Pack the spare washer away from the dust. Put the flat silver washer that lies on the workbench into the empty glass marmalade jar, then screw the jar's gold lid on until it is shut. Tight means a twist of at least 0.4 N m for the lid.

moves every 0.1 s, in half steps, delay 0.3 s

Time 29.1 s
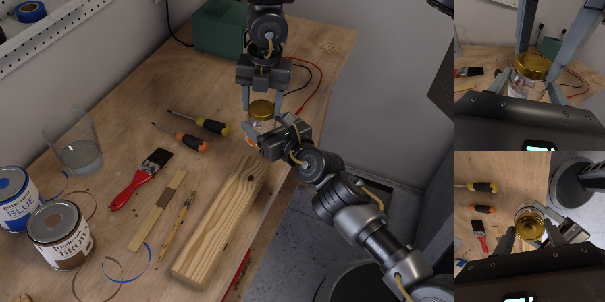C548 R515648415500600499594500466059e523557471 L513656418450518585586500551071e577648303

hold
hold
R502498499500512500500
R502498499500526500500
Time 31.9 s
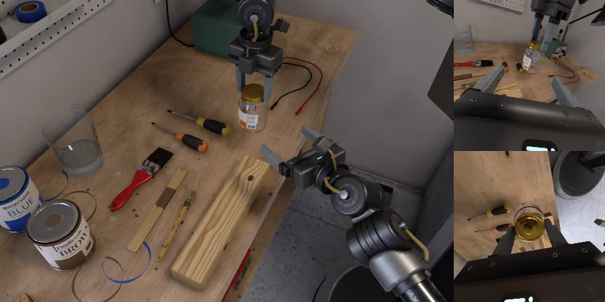C548 R510648434500600500580500440060e534561487 L527651395450518585586500551099e585652278

R480500582503542500500
R480504582503542500500
R480516579500542500500
R481528574500542500500
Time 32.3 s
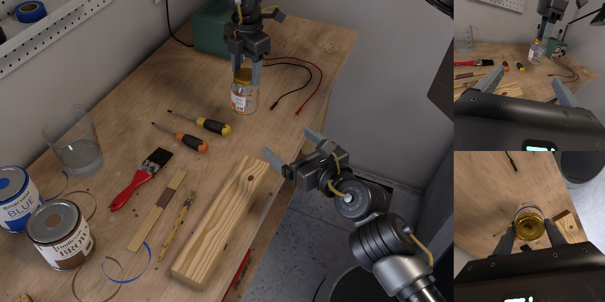C548 R507648448500600500562500422060e541564494 L527651395450518585586500551099e585653277

R485542563501540502500
R489550549501536502500
R492552530501530502500
R495550519500526500500e497510500
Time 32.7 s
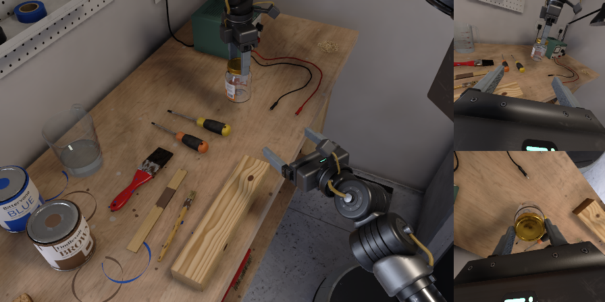C548 R503652463500600500538500408060e548569499 L527651395450518585586500551099e585653278

R496548511500518500500e491504492
R498544507e493508498
R498536504e496514498
R500526503e497514500
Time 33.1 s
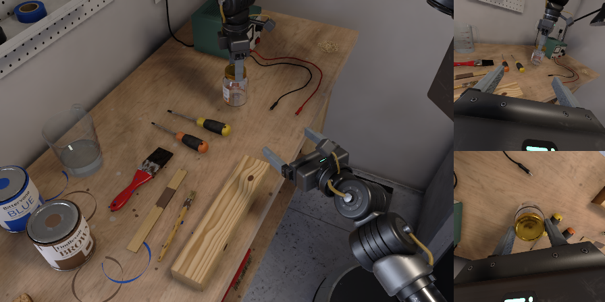C548 R501663469500600500518500402060e548572500 L527651395450518585586500551099e585652278

R501518502
hold
R502500499
hold
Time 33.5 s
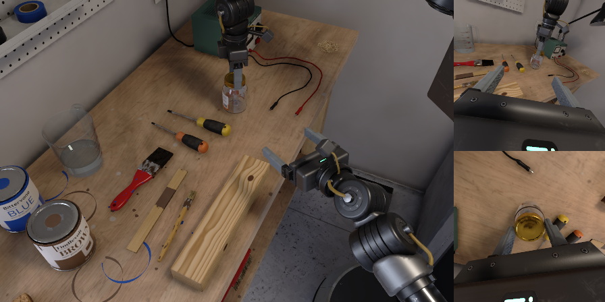C548 R501669470500600500517500401060e548574499 L527651395450518585586500551099e585652278

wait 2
R500500500
R500506500
R502510499
R502508499
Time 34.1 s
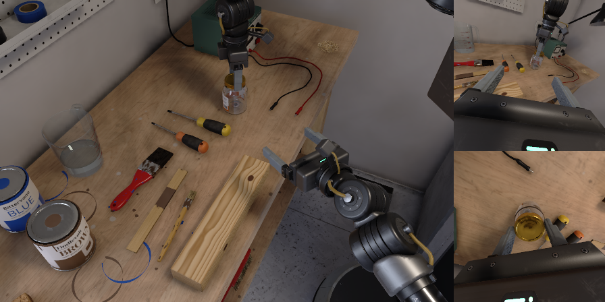C548 R501670470500600500517500401060e548575499 L527651395450518585586500551099e585652278

R500506500
R500506500
R502498499
hold
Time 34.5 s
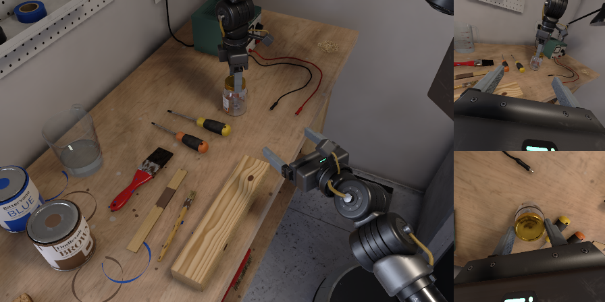C548 R501672470500600500517500401060e547575499 L527651395450518585586500551099e585652278

hold
hold
hold
hold
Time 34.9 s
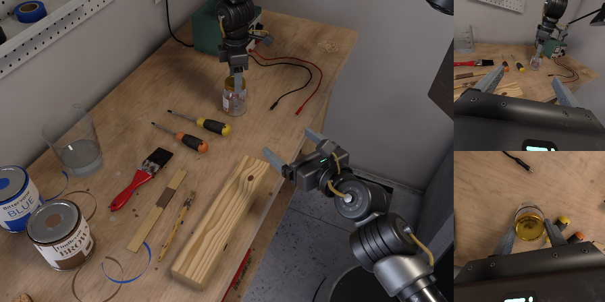C548 R501672470500600500517500402060e547575499 L527651395450518585586500551099e585652278

R500498500500500500518
hold
hold
hold
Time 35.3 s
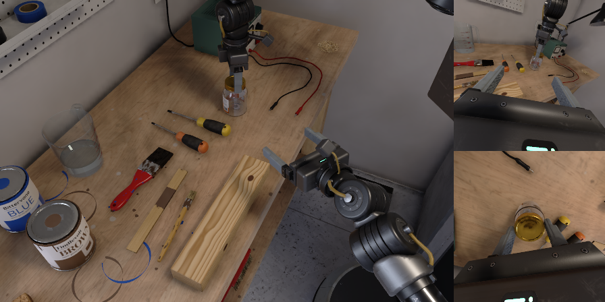C548 R501672470500600500517500401060e547575499 L527651395450518585586500551099e585652278

hold
R502488499
R500470500500500500504
R502446499504500505500
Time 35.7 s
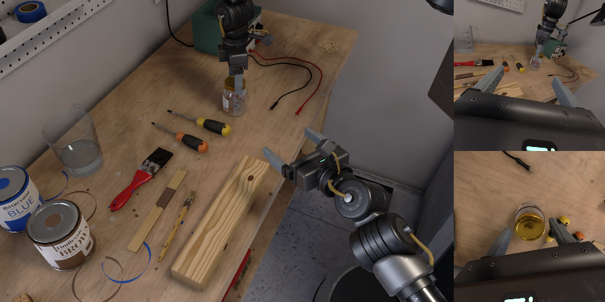C548 R501671470500600500517500401078e547575499 L527651395450518585586500551099e585652278

R502430499507500512500
R506426498511500519500
R507430496512500527500
R507444496513500525500
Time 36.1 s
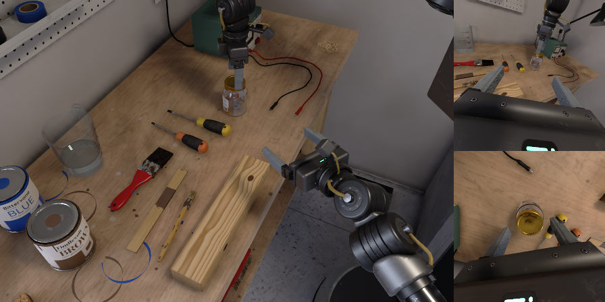C548 R501665470498600501517502402082e549574500 L527651395450518585586500551099e585652278

R506458498511500522503
R503476497507500512500
R502488499
R499496498501500502500
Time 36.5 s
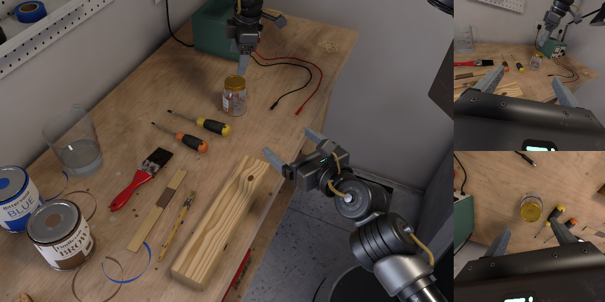C548 R502652470482598509516512402082e556574504 L527651395450518585586500551099e585652278

hold
hold
hold
hold
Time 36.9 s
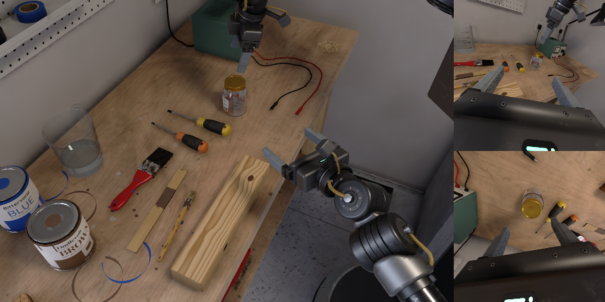C548 R502650469478597511516515402085e557574505 L527651395450518585586500551099e585652278

hold
hold
hold
hold
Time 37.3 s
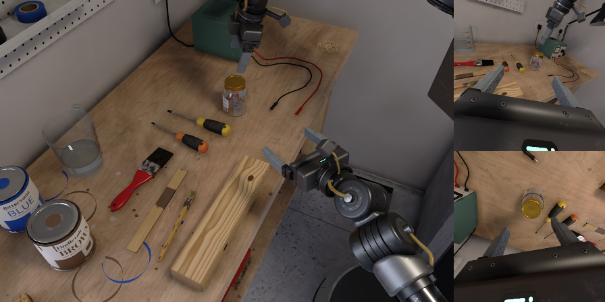C548 R502650469478597511515515402085e557574505 L527651395450518585586500551099e585652278

hold
hold
hold
hold
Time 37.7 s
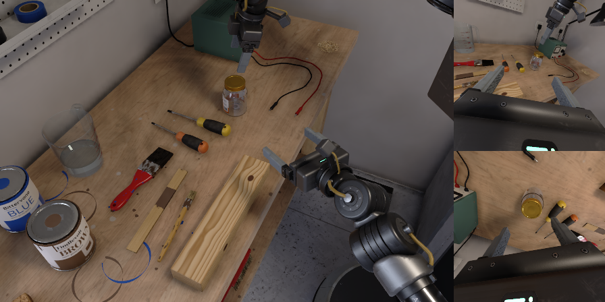C548 R502650469478597511515515402085e557574505 L527651395450518585586500551099e585652278

done
